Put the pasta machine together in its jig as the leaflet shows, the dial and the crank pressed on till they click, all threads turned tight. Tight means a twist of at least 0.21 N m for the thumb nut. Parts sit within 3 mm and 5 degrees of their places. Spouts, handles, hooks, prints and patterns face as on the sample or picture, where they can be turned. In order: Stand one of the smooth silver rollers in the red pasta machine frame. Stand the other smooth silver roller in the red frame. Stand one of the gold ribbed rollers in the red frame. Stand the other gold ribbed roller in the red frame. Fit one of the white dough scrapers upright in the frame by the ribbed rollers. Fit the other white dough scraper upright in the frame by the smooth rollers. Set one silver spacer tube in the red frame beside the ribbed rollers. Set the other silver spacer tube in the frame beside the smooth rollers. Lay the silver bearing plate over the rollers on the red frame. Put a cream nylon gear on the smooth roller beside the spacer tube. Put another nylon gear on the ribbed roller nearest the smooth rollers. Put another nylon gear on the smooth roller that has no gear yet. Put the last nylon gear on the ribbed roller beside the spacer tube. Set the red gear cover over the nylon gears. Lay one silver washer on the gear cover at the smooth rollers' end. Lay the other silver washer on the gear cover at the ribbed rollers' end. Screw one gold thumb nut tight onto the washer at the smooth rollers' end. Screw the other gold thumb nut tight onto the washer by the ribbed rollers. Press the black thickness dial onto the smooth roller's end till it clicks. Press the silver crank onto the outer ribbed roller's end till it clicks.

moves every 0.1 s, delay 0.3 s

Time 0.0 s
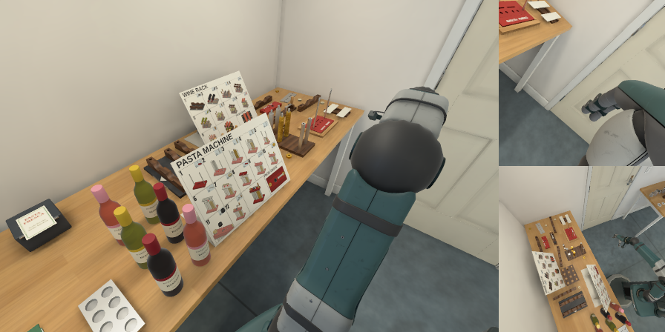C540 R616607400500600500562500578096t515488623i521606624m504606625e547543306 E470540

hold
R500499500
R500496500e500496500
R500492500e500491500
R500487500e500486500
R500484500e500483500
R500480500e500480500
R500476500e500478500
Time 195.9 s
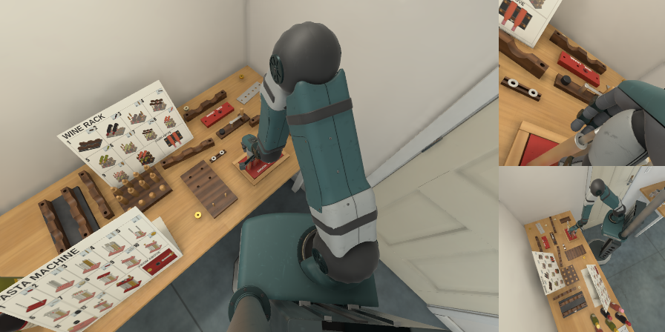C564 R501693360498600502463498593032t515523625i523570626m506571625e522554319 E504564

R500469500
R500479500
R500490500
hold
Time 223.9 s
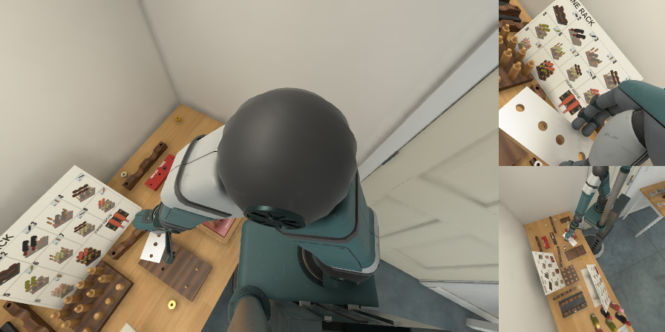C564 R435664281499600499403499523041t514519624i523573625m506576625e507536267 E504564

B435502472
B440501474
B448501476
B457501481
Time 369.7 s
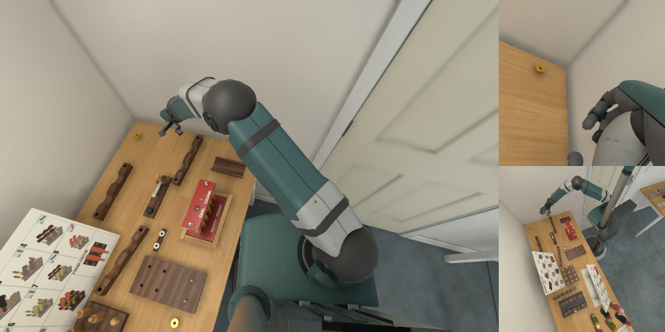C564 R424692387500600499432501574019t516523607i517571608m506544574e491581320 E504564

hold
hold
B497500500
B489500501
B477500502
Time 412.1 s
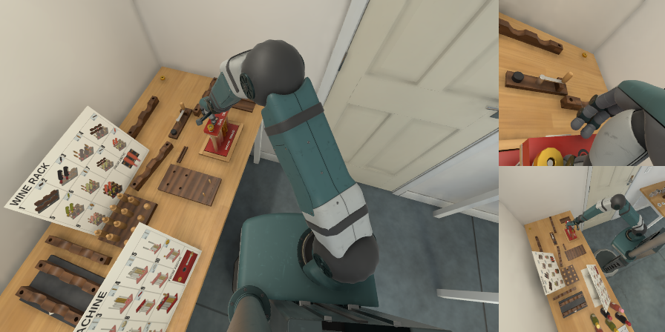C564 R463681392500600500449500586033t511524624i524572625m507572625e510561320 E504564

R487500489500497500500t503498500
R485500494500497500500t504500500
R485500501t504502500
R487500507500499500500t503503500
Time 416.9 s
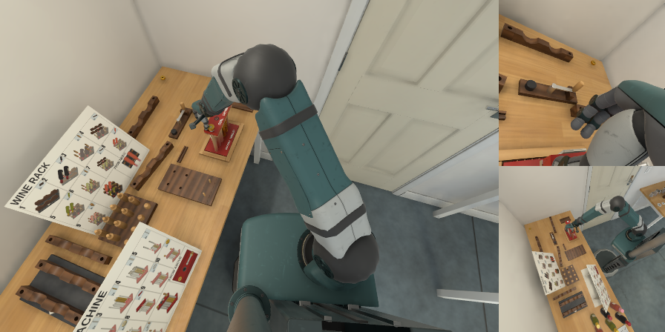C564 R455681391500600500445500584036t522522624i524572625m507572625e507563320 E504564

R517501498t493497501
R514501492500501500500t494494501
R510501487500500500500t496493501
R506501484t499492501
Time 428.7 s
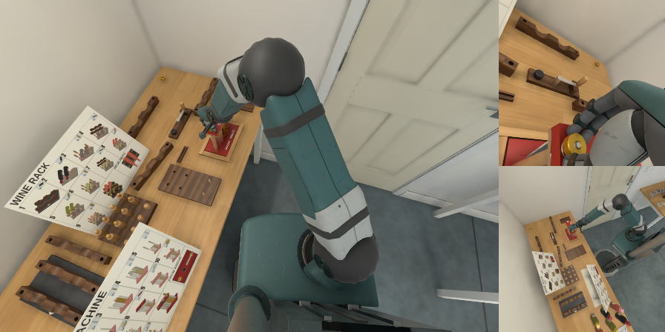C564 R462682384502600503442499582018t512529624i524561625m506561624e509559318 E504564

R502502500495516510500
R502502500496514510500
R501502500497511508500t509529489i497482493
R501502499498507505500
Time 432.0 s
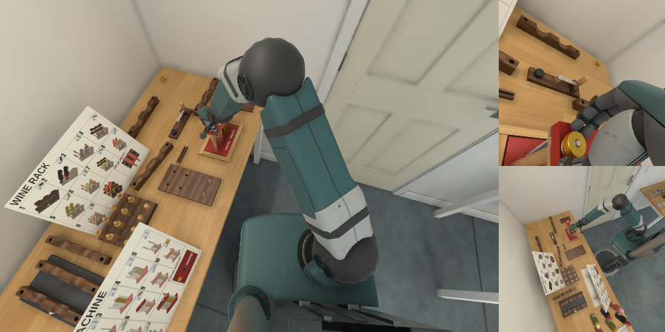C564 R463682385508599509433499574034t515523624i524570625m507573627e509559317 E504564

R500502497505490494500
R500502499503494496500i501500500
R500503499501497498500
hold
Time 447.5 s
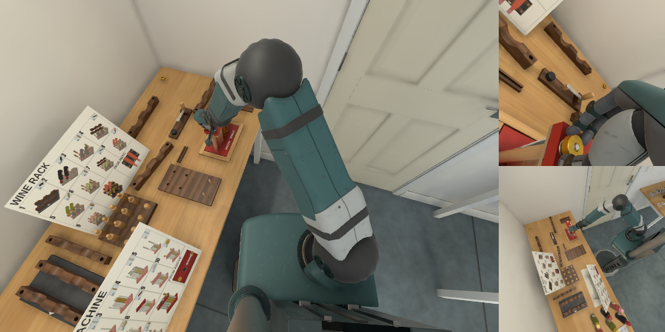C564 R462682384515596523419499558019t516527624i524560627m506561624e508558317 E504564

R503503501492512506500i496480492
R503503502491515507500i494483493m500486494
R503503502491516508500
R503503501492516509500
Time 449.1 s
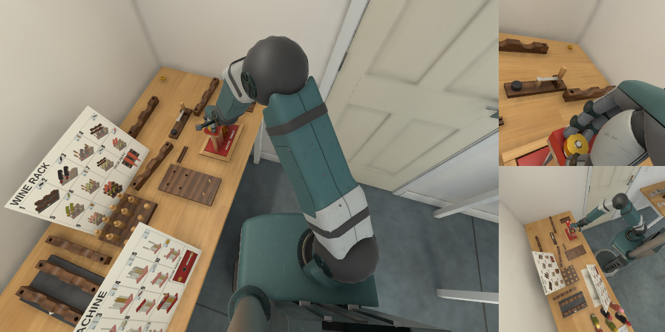C564 R462682384481598495471499596015t509530623i527556626m506563624e510559318 E504564

Rt508516496i496490496m500491497
Rt499500500i499501500m500500501
Rt498498500i498503500m500502500
Rt499496500i500504500m500504500
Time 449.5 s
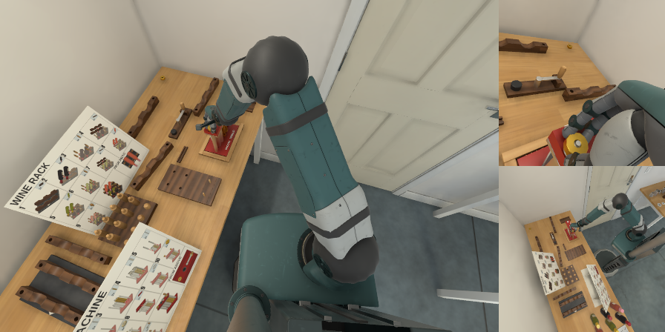C564 R462682384481598495471500596014t511529623i530555625m506562624e510559318 E504564

Rt502492500i499513499m500509500
Rt504493501i496516499m500511501
Rt504498501i496511500m500511502
Rt503501500i497503500m500509501
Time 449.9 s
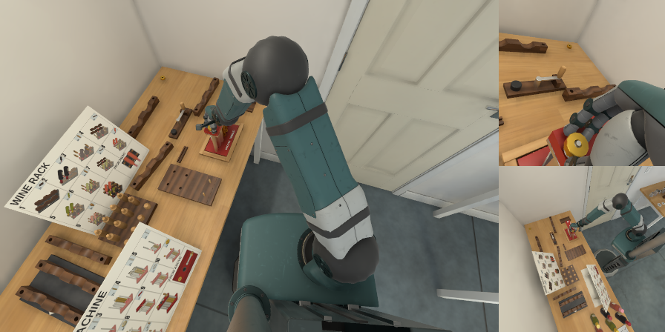C564 R463682384480598495472500596024t510525623i529562625m506566624e510559318 E504564

Rt502502500i499498500m500507501
Ri499498500m500506502
Rm500504502
hold
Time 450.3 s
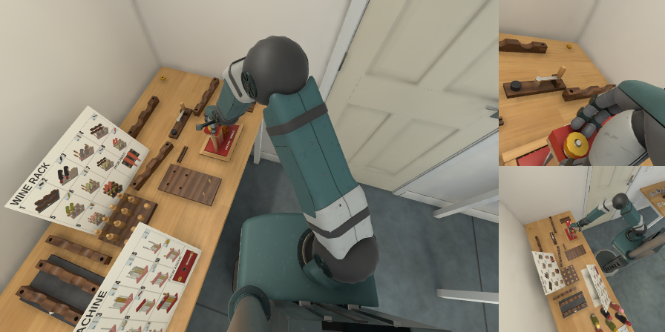C564 R463682384480598495472499596036t514522624i524572625m506575624e510559319 E504564

Rm500503502
R500498500t501500500
R500491500499500500500m500502502
R499487500500498498500
R499488500502494496500m500494499
R499491500503491494500m500493498
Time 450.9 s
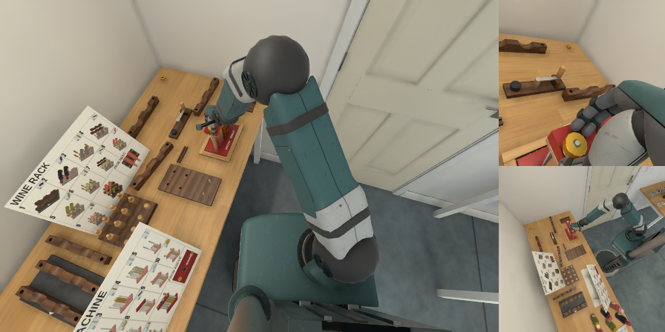C564 R463681384480598494472500596036t515523624i524571625m506578627e511558318 E504564

R499491500503489492500
R499491500503489492500
R499493500502491494500m500499500
R499496500501495496500
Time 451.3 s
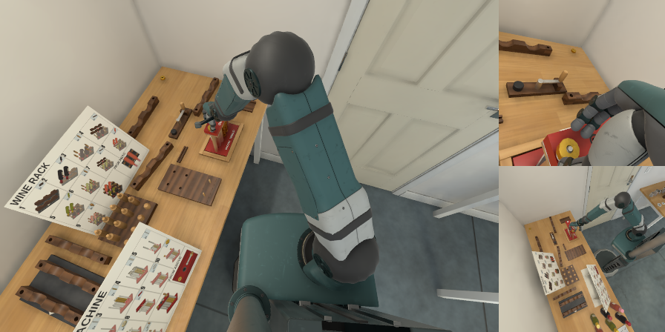C564 R463677384489599496461499592033t515523624i524571625m506571625e512555316 E504564

hold
hold
hold
R500501499502497499500m500501500
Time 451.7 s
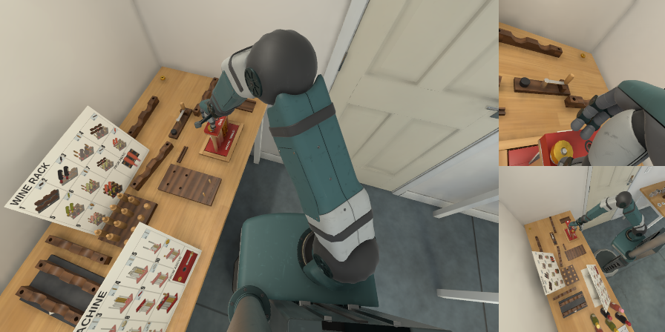C564 R463675384495600497453500588033t515523624i524571625m506570625e512554315 E504564

R500502499503494497500
R500503499504492495500
R499504500504491495500
R499504499504491495500
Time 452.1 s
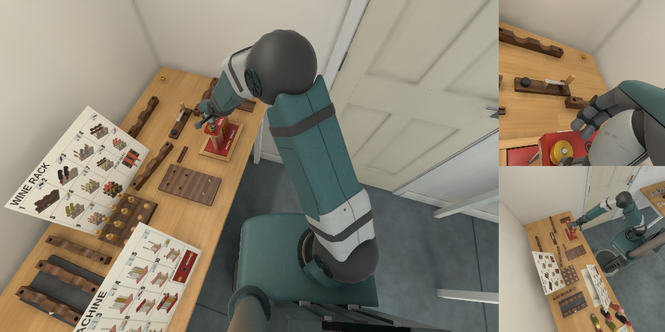C564 R463675384497600499450499586033t515523624i524571625m506571625e512554315 E504564

R499504499504491495500
R499504499504491495500
R499504499504491494500
R499504499504491494500
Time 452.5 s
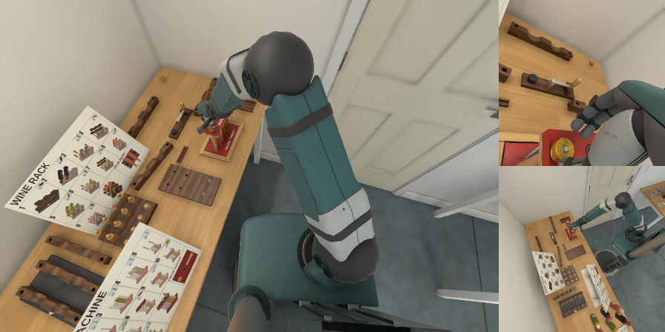C564 R463677384505600505439499579033t515523624i524571625m506571625e511555315 E504564

R499504499504491495500
R499505499504492496500
R500505499503494497500
R500505499503495498500
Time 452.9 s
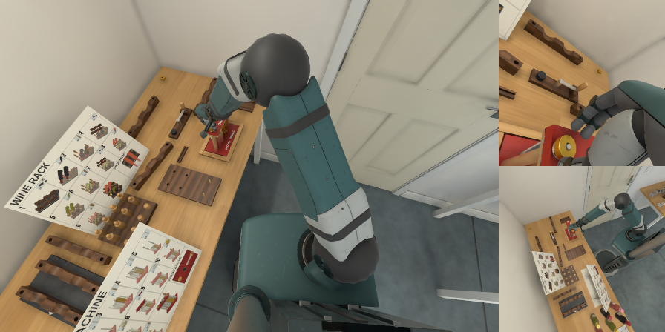C564 R463678384511599512429500570033t515523624i524571625m506571625e510556315 E504564

R500505499503495498500
R500505499503495498500
R500505499502495498500
R500505499502496498500
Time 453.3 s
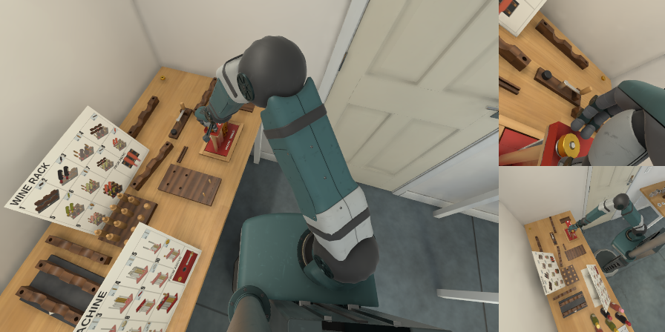C564 R462680384514597517423499564033t515523624i524571625m506571625e509557316 E504564

R500504500502496498500
hold
hold
Rt500504500i500497500m500496500
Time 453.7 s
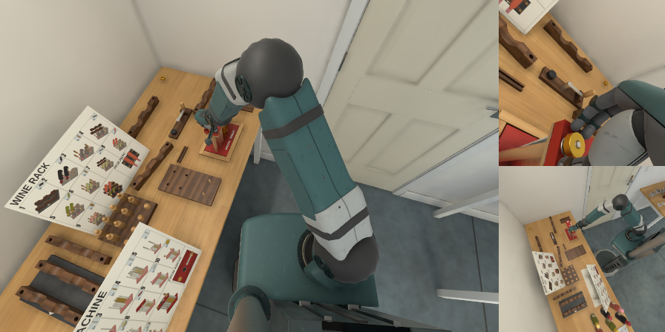C564 R462682384516596522420500559033t515523624i524570625m506571625e508558317 E504564

hold
Rt500504500i500496500m500496500
Rt500499500m500496500
Ri500496500m500496500
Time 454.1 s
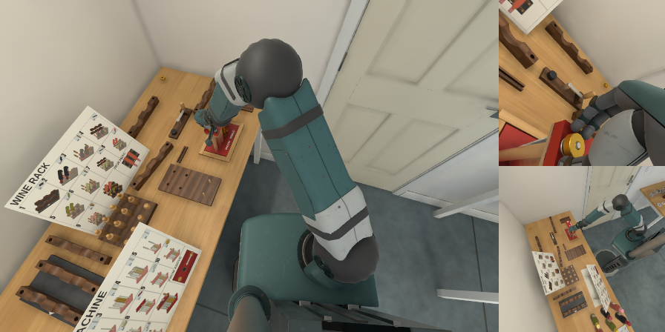C564 R462682384516596522419500559029t515525624i523569625m506568625e508558317 E504564

Ri500496500m500495500
Ri500501500m500495500
Rm500495500
Rt501511498i500495499m500496498
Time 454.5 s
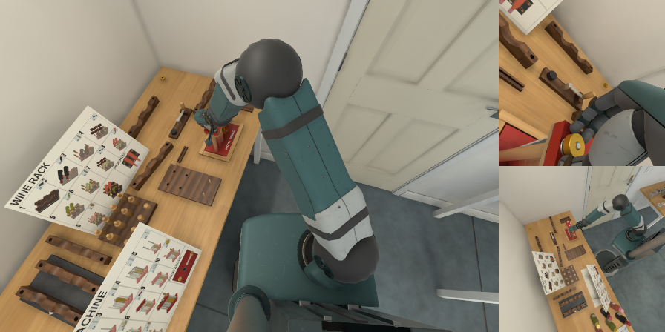C564 R462682384516596522419500559026t515524624i523566625m506564625e508558317 E504564

Rt502523493i499489497m499491495
Rt503531488i498485495m499486492
R501502500498503501500t503529489i499488496m499485493
R501501501496507503500i499488496m499484493
R501501502494511505500t502528489
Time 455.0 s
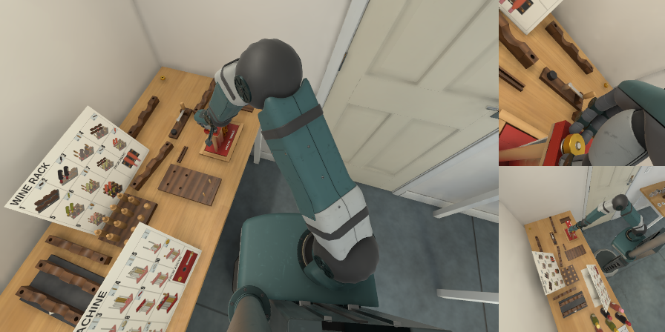C564 R462682384516596522419500559019t516528624i523562624m506562625e508559317 E504564

R502501502492514507500
R502501502492515508500
R502501502492516509500
R503501502492517509500
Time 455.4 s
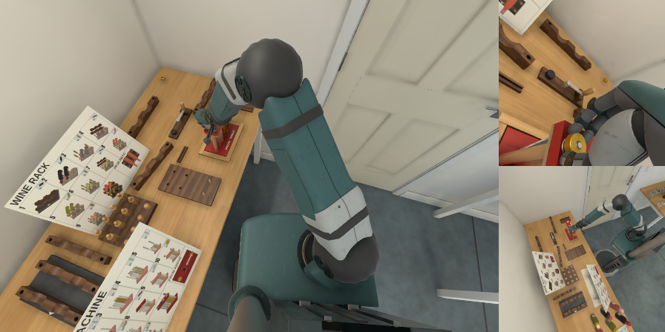C564 R462682384513598515426499567018t514529623i524561624m506562625e508559317 E504564

R503501502493517509500t507529489i498491497
R504501502494517510500
R503501501494516510500
R503501501495516510500t510528489i497489496
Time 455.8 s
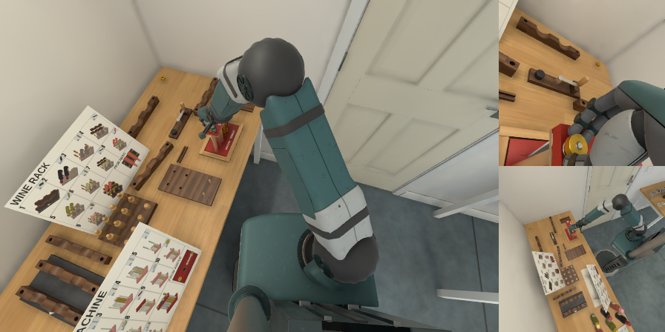C564 R462682384502600502443499582018t511529623i524560624m505563625e509559318 E504564

R503501501495515510500
R503501501496512508500
R503501501497509506500
Rt513527489m500483492
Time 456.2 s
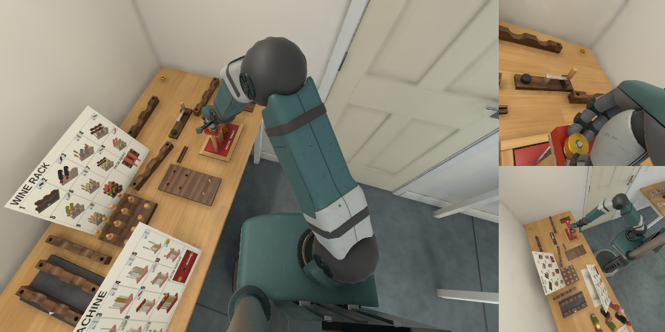C564 R462682384488599496462499593017t510530623i524561624m505563625e510559318 E504564

R502502500
hold
hold
Rt507514496i498494498m501491497
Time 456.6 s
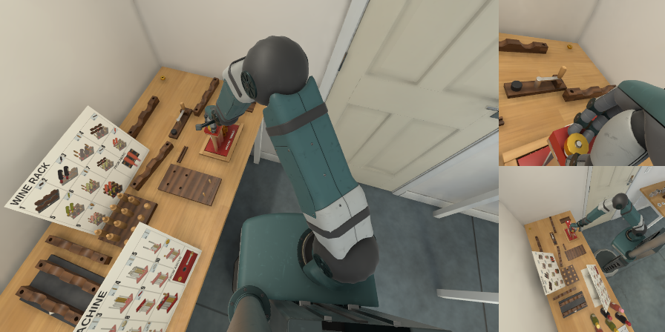C564 R462682384481598495471499596017t510530623i524561624m505563625e510559318 E504564

Rt499500500i500499500m500499500
Rt499498500i500502500m500502500
Rt500496500i500504500m499504500
Rt502495500i500506500m500506500
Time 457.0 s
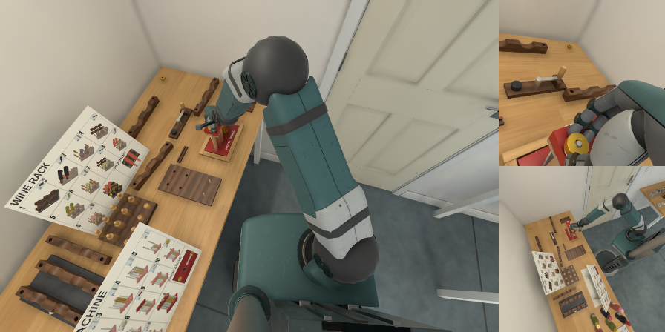C564 R462682384480598495471499596018t510529623i524561625m505563625e510559318 E504564

Rt504496501i499507500m501507501
Rt504498501i499505500m501507502
Ri500502500m502507502
hold
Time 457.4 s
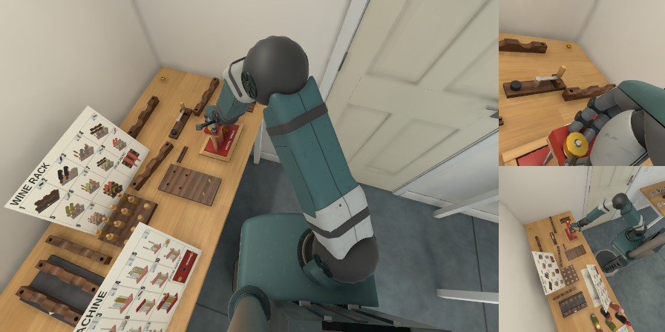C564 R463682384480598495472500596027t511525623i524567625m505566624e510559319 E504564

Rt501500500m501506502
R499501500
Rm500505502
hold
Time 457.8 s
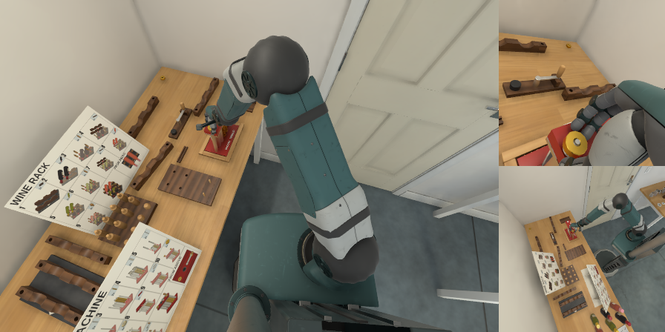C564 R463682384480598495472500596032t514523624i524570625m507571625e510559319 E504564

R499498500m500504502
R499491500
R499487500501497498500
R499488500502494496500m500497499
R499491499502491494500m500496499
R499491500503489492500
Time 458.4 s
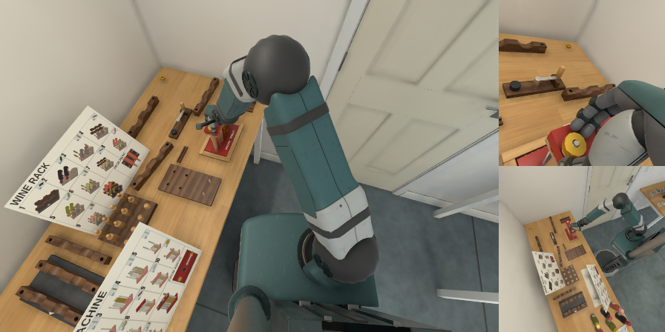C564 R463680384481598494472500596034t515523624i524570625m507575627e511557317 E504564

R499491500503489492500
R499493500503491494500
R499496500502494496500
hold
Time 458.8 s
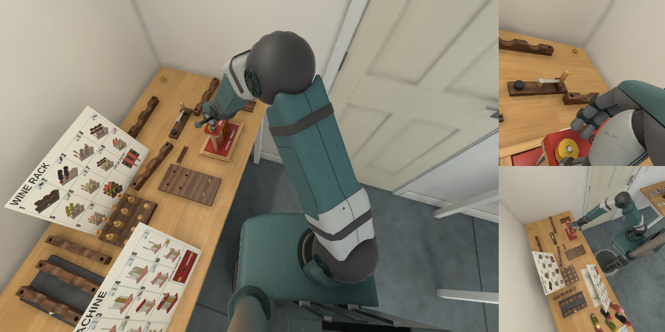C564 R463676384490599496459500591033t515523624i524570625m507571626e512555315 E504564

R500499500
hold
hold
R505494499t501496501i500504501m500503500
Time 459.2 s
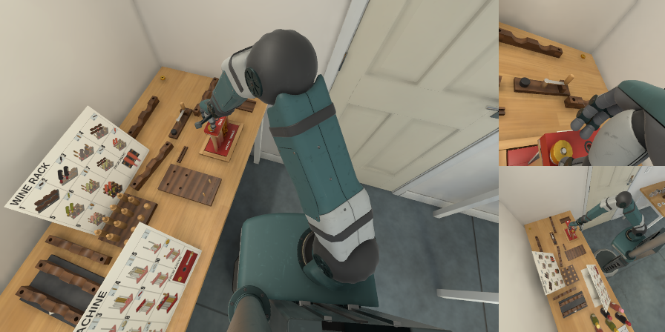C564 R463675384495600498453500588032t515523624i524570625m507571626e512554315 E504564

R511489497500501500500
R520493493500502500500t500497500
R530502490500503499500
R540509488500504499500
R548511485500506499500
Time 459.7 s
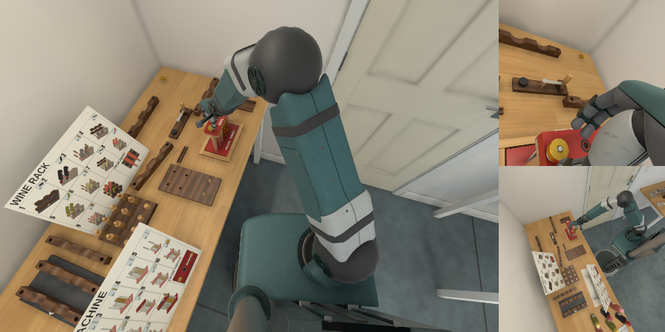C564 R466672383495600498454500589039t515520625i524574626m507573626e515551313 E504564

R553512483500506499500
R554512483501507498500
R553512483500507498500
R553512483500508498500
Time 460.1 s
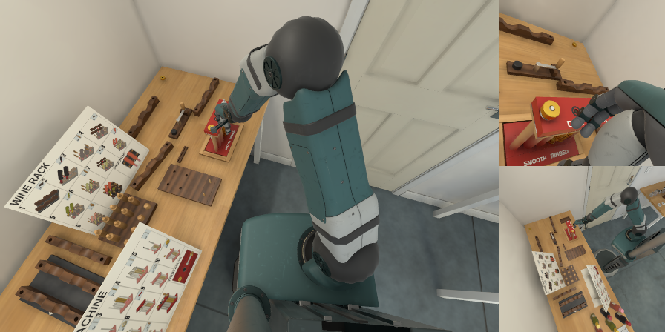C564 R483675378496600499460500592040t515520624i524574626m507574626e521548312 E504564

R551511483500508498500
R549510484500508498500
R540508487500507499500
R529506491500505499500
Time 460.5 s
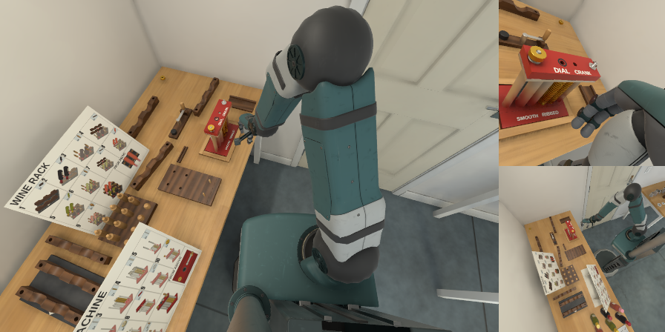C564 R504680370498600500470500595040t515519624i524574626m507574626e529546313 E504564

R516504495
hold
R502500500
R501499501500500500500
